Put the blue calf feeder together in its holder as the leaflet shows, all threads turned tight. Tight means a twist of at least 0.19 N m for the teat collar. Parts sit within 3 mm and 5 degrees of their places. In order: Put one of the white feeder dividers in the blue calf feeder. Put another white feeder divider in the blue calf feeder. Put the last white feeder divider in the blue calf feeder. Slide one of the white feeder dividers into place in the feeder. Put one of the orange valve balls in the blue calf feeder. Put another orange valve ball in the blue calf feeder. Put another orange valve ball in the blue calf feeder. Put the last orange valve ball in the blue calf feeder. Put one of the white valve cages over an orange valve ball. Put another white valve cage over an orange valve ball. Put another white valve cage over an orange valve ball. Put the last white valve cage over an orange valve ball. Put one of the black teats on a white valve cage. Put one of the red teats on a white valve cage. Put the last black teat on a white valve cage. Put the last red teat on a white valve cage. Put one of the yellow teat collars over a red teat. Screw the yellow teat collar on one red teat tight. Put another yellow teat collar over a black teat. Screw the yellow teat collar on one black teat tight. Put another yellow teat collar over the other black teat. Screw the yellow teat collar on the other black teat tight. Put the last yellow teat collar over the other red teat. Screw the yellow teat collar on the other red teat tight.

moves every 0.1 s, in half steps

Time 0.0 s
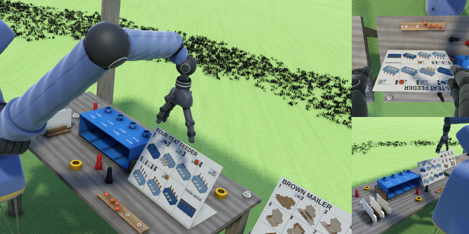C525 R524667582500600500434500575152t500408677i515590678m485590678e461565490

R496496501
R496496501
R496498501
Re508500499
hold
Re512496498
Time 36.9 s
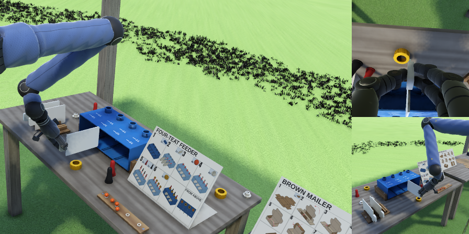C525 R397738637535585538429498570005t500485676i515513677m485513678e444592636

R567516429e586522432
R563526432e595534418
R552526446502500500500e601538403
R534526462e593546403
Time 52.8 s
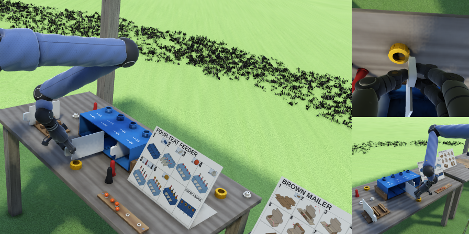C525 R407748647536585538430498571002t500487675i515513677m485510676e462608620

R555498549502498500500t500524488m500482492e586530400
R558498553e578530401
R561496558e563510420
R564496564e545492441
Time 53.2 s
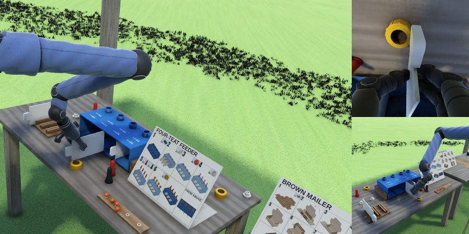C525 R418748657536585538429498570000t500490674i515510675m485510676e475613604

R564494566e537480455
R562494566e528480465
R557496561e525482471
R554496554e518486477
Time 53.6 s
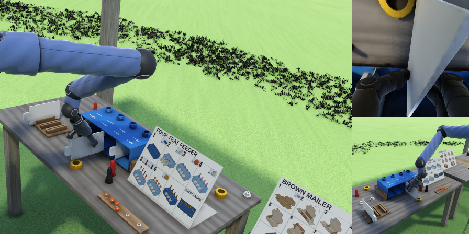C525 R428748667536585538429498571000t500490674i515510676m485510676e480610598

R544494545e515490481
R533494537e510492488
R526494530
R521494525
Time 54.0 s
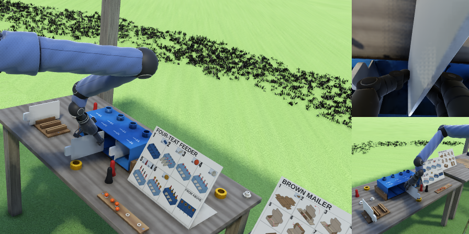C525 R434748673536585538429498570000t500490674i515510676m485509676e482608596

R516494520
hold
R511496514
R511496514t500515492i500488495m500487494
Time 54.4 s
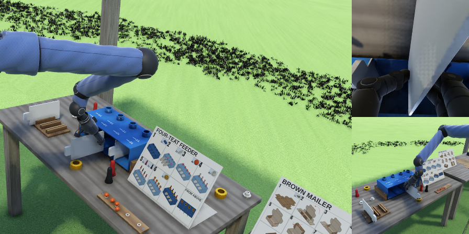C525 R435748674536585538429498570000t500490674i515510676m485509676e482608596

Rt500505498i500496499m500496499
Rt500499500i500501500m500501500
Rt500498500i500502500m500502500
Rt500497500i500503500m500503500
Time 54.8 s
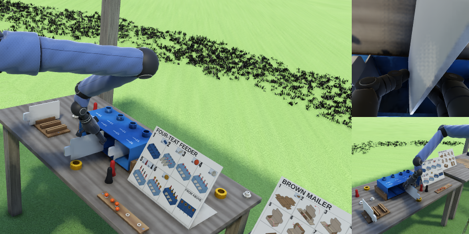C525 R437748676536585539429498571001t500487674i515512676m485511677e482608596

Rt500496500i500504500m500504500
Rt500491501i500509501m500510501
Rt500491502m500510501
Rt500493502i500507501
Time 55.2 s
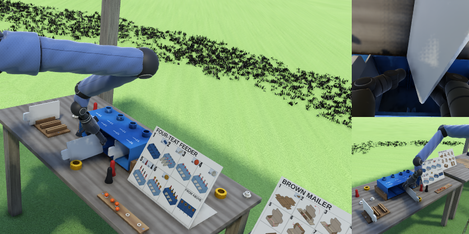C525 R436748676536585539429498571020t500478675i515520677m485521677e482608596

Ri500504501
Rt500498501
hold
Rm500501500
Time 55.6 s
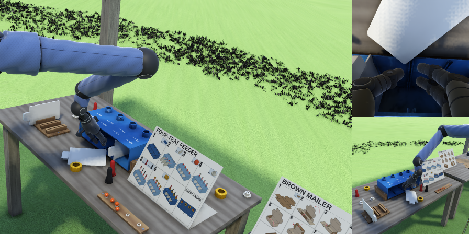C525 R436748676536585539429498571024t500476676i515523678m485523678e482608596

Rt500499500
hold
hold
hold
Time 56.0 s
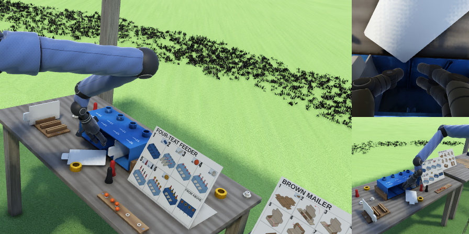C525 R436748676536585539429498571025t500475676i515523678m485523678e482608596

hold
R496496501
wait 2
R498496498
hold
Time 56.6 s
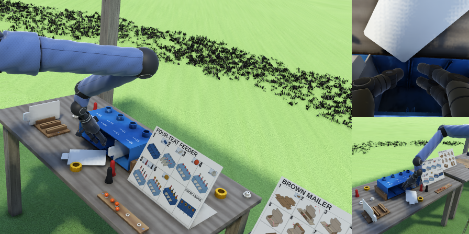C525 R436748676536585539429498571026t500475676i515523678m485523678e482608596

R493492493
R483486485
R465474474
R441464466e490490522
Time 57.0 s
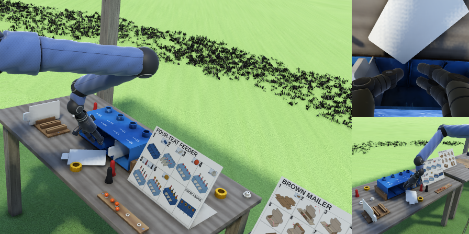C525 R431744672536585539429497570026t500475676i515523678m485523678e482607596

R420462471e472490548
R405464488e453498569
R398472508498500498500e436504584
R395480524e423506593
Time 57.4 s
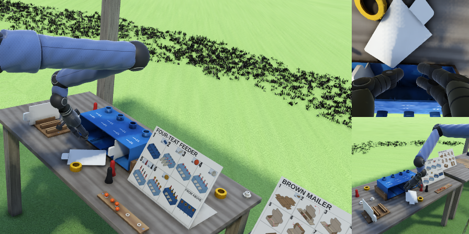C525 R411738671535585539429498570026t500475676i515523678m485523678e472606610

R394486535e418508591
R397488540e415506586
R398490544
R401492548498500500500
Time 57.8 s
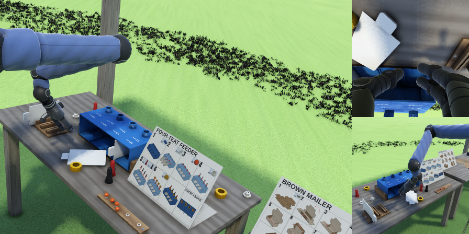C525 R390736680536585539429498570026t500475676i515523678m485524678e453608629

R402496545e412504564
R405496547e399476570
R409496546500500500500e400470564
R407494549e395466559
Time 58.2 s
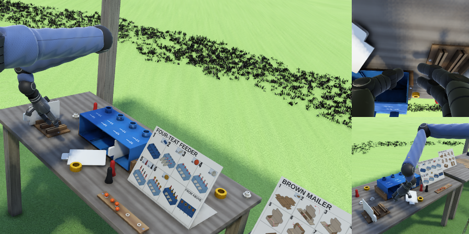C525 R369736691536586538429499570026t500475676i515523678m485524678e431604644

R407496547498500500500e397470552
R407494549e392466547
R405496549e391478539
R405496549e406496531
